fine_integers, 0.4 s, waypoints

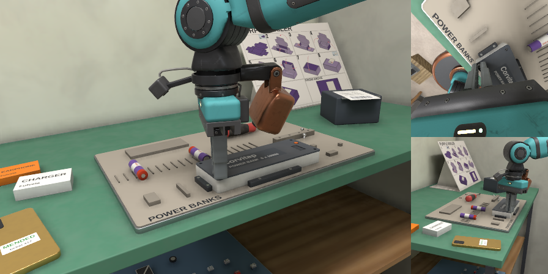R 411 185 899, 0 0 -100, 91 -41 0, 7. Camera 25 431 1106, 82 -47 -32, -51 -86 -5
41140,18518,89884,-26367,-17066,-1,717

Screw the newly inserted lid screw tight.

41121,18534,89875,-27015,-15988,74,0
